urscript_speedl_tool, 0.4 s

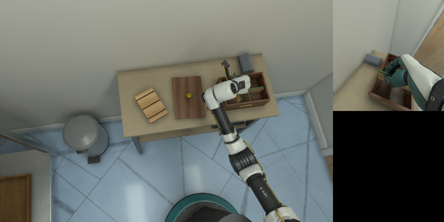R 351 1104 503, -3 88 47, 98 -5 17, 0, tips 16 41 124, 22 56 124, 4 56 124, -10 40 66, -21 39 60. Base. Camera 2083, 3 95 30, 100 -3 0

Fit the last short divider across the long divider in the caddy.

speedl(in_tool([-0.013, 0.000, 0.022, 0.00, 0.00, 0.00]), a=5)
rq_move(255)
set_thumb([0.000, 0.000, 0.000])
set_index([0.000, 0.000, 0.000])
set_middle([0.000, 0.000, 0.000])
set_ring([0.000, 0.000, 0.000])
set_little([0.000, 0.000, 0.000])
set_base([0.000, 0.000, 0.000])
